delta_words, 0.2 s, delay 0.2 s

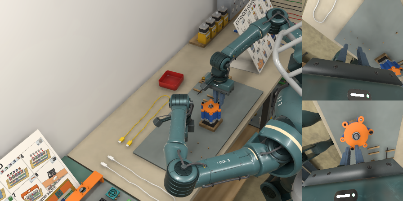R 176 1065 1123, 0 100 0, -78 0 62, 15. L 11 1049 893, 0 100 0, 12 0 99, 29. Base. Camera 1193, -7 68 73, 99 10 0

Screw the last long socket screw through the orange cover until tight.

R right 5 up 23 away 19 ccw 16 L right 0 B500500500
